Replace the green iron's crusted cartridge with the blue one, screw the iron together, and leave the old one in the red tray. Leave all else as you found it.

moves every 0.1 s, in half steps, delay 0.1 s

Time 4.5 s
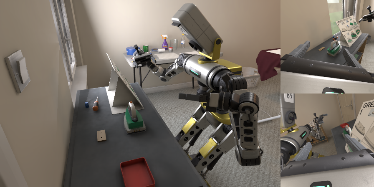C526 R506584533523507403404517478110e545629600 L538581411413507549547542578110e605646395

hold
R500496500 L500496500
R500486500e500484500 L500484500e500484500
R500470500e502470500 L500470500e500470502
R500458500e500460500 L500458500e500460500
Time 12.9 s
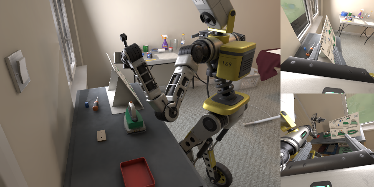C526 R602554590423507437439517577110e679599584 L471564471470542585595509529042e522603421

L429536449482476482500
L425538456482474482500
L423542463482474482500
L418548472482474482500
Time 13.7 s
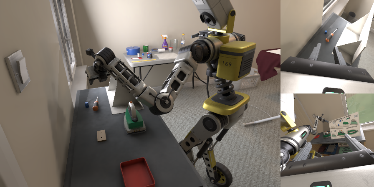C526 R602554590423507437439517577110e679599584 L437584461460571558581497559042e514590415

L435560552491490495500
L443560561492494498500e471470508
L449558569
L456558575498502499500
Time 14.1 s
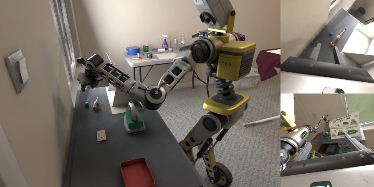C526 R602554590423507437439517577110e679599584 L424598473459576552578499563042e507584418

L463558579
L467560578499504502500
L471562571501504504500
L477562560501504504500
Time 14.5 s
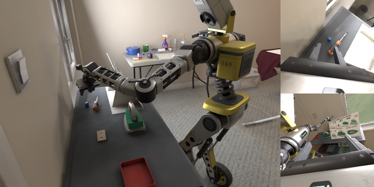C526 R602554590423507437439517577110e679599584 L416611489460576551579500561042e499579424

L485558546
L493546531
L497526518502502501500
hold
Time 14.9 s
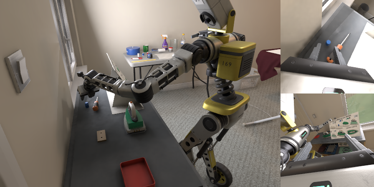C526 R602554590423507437439517577110e679599584 L414621495461576552580500560042e498583430

hold
hold
L496522513
L491546524502500501500
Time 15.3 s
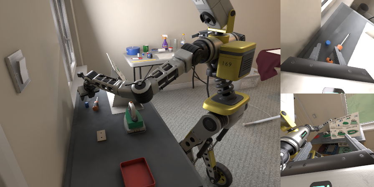C526 R602554590423507437439517577110e679599584 L413623496461576552580500560042e497585431

L487558532
L485554531
L486542527
L488528519
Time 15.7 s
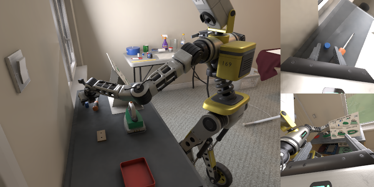C526 R602554590423507437439517577110e679599584 L410634503461575553580499560042e496591441

L493514510
hold
L500500500
L500500500500500500460
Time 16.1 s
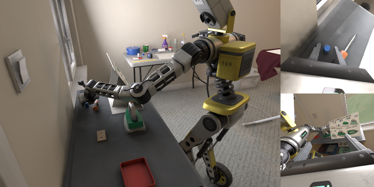C526 R602554590423507437439517577110e679599584 L409636504461575553580500560042e496592443

L500500500500500500460
L500500500500500500476
hold
L500498500
L500492500
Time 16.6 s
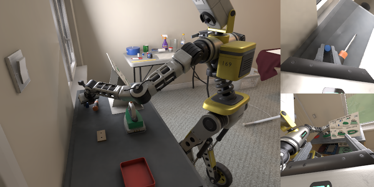C526 R602554590423507437439517577110e679599584 L409636504461575553580500560020e496592443

L500486500
hold
L500496500
hold
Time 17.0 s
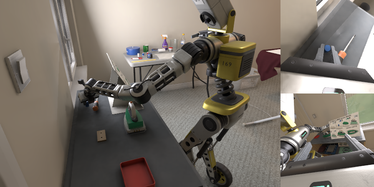C526 R602554590423507437439517577110e679599584 L410634504461575553580500560020e496591443

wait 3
L508476486
L518450472
L527434456501502498500
L533438443504504495500
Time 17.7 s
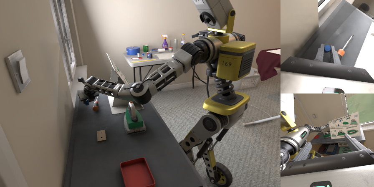C526 R602554590423507437439517577110e679599584 L412627500461575553580500560020e497587433

L534462424506508487500
L535490408509510484500
L534506402511506484500
L539512401508502488500
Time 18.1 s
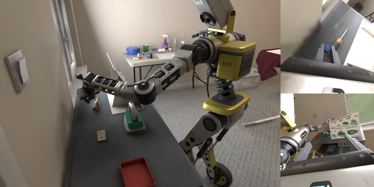C526 R602554590423507437439517577110e679599584 L420620482470575559583490555020e504583421

L543514402505498491500
L545512401504494493500
L547512401503490497500
L551510402501488498500
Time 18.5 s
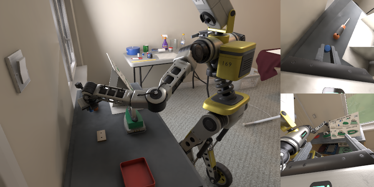C526 R602554590423507437439517577110e679599584 L429622461472574561580483557020e517589413

L554510405498486499500e573520465
L554510405498484501500e578516468
L556508406497482503500
L558508406495480503500
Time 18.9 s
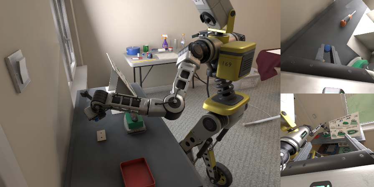C526 R602554590423507437439517577110e679599584 L440623440465574557573484566020e533594406

L559508409494478505500
L561508411494476507500
L561508411492476506500
L560510413490476505500
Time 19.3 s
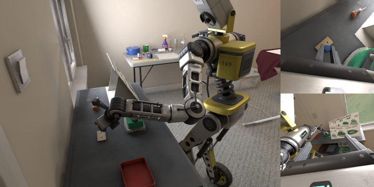C526 R602554590423507437439517577110e679599584 L454625420453575546561490578020e552597404

L559518417490476507500e577518514
L555526424491476508500e565530527
L537538452494484505500e540530528
L516546480496492501500
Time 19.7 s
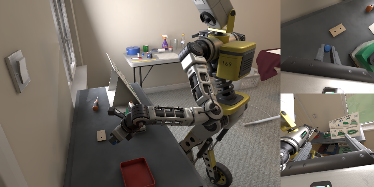C526 R602554590423507437439517577110e679599584 L466629403442575532547499588020e566602409

L504536495
L502522499
hold
hold
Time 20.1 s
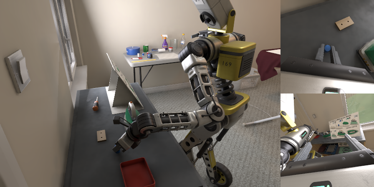C526 R602554590423507437439517577110e679599584 L467636402441575530545500589020e567604411

L498502501
hold
L500502500500500500532
L500502500
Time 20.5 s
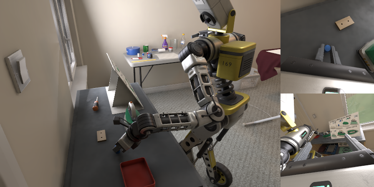C526 R602554590423507437439517577110e679599584 L467636402441575530545500589025e567604410

hold
hold
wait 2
L512476493
L522454490502502501500
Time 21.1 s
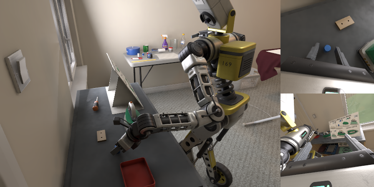C526 R602554590423507437439517577110e679599584 L467636402441575530545500589052e568603410

L509448505504510499500
L482456528506518495500
L454476551506526493500
L437494567508530494500
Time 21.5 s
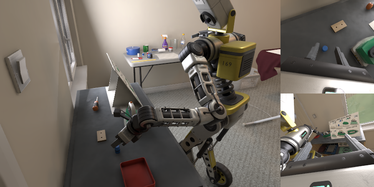C526 R602554590423507437439517577110e679599584 L467625405446575537553497584052e561599406

L430500576507530496500
L432502578506530495500
L436502579504530495500
L439502580504528495500
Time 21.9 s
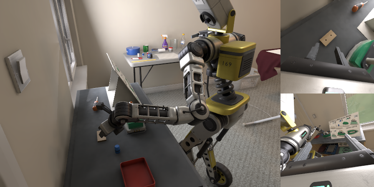C526 R602554590423507437439517577110e679599584 L452626422460575552571490569052e541597406

L443500583503528497500
L446500586501528498500
L452498588498526499500
L456496589498524499500e429472523
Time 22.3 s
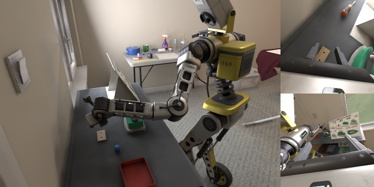C526 R602554590423507437439517577110e679599584 L439626441474575561584487552052e523593411

L459494592498524499500
L463494593497524503500
L468492597496524505500
L474492599496522505500
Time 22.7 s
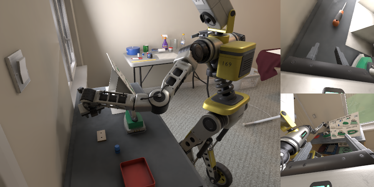C526 R602554590423507437439517577110e679599584 L431625461485577563593489536052e509587418

L478490598496520507500
L482490599496520507500
L487490596497518510500
L491490591497516510500
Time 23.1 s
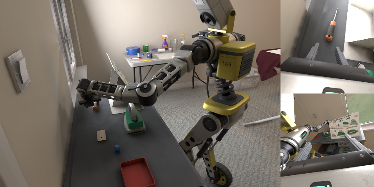C526 R602554590423507437439517577110e679599584 L426623482491578561598494521052e499583428

L497496576498512508500
L497500555498508506500
L499502531
hold
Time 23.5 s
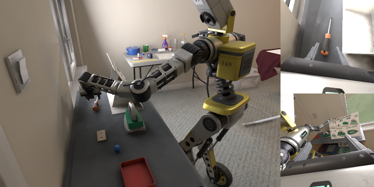C526 R602554590423507437439517577110e679599584 L425622497493579561599500513052e495584435

hold
hold
L498518514
L497536526
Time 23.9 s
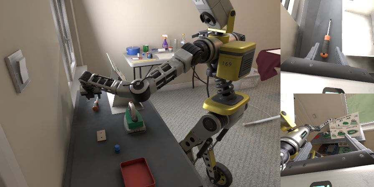C526 R602554590423507437439517577110e679599584 L425622497492579561599500513052e495584435

L496546534
L494548536
L494546536
L497542532
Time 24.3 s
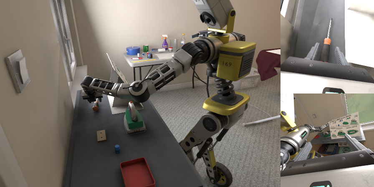C526 R602554590423507437439517577110e679599584 L424634506493579561599499513052e494590444

L497532524
L498522516
L500512508
hold
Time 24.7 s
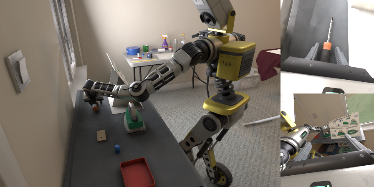C526 R602554590423507437439517577110e679599584 L424639510492579561599500513052e494592448

hold
L500498500499500502460
L500498500499500502460
L498500499500500500460
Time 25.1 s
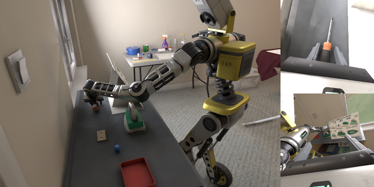C526 R602554590423507437439517577110e679599584 L424639510492579561599501513027e494592448

L500502500501500498490
L500502500500500500490
L500502500500500500490
hold
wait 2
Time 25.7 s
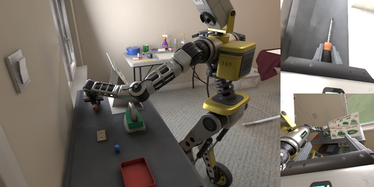C526 R602554590423507437439517577110e679599584 L424639510492579561599500513027e494592448

hold
L502478486
L504450472502500501500
L503420474506500500500
L507406483509502498500
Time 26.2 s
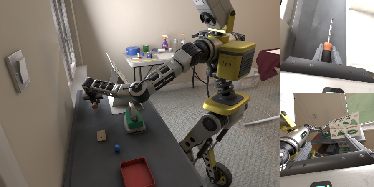C526 R602554590423507437439517577110e679599584 L424629506492578562599500513027e495589442

L510398493515502498500e497468466
L513394499520502497500
L513394504521502498500
L514396508520504497500
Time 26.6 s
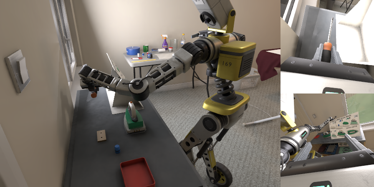C526 R602554590423507437439517577110e679599584 L427606505494569572599497511027e494583436

L517396513518504497500
L520396518518502497500
L523400521513500498500
L524402526509500498500
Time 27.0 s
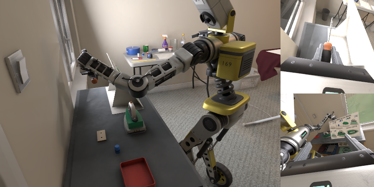C526 R602554590423507437439517577110e679599584 L431584509496561579599494510027e493578435

L529404531
L529410535
L532414540498500501500
L535418545491500502500
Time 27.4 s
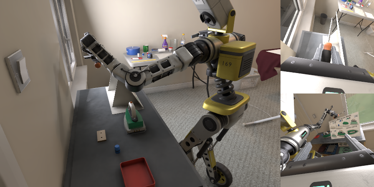C526 R602554590423507437439517577110e679599584 L438564516496560580599494509027e489572439

L535424552487500502500
L536428554482498503500
L538436557479498502500
L536444554478498504500
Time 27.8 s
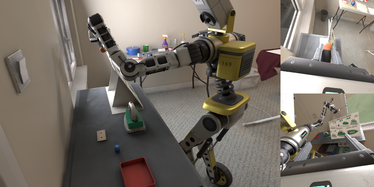C526 R602554590423507437439517577110e679599584 L446548528495571571599496511027e483563455

L530460546480498505500
L524474534484498504500
L513486518491498502500
hold
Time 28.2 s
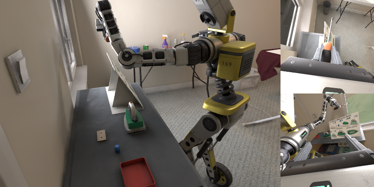C526 R602554590423507437439517577110e679599584 L451542535492579561599501513027e482556466

hold
hold
hold
B500500504
B500500511
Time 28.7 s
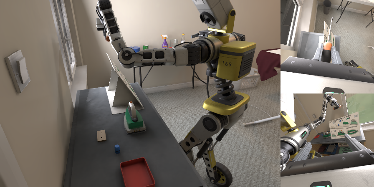C526 R602554590423507437439517577110e679599584 L451542535492579561599500513027e482556465

B500500520
B501500527
R498500499 L499500497 B501500534
B501500542
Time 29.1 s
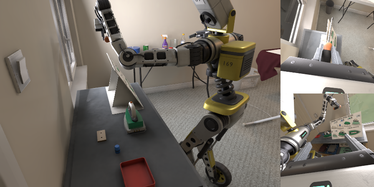C526 R595554590427507432434517573110e671599590 L448542525488579561598500520027e484556456

B500500549
B501500555
L501498498 B501500560
B501500565
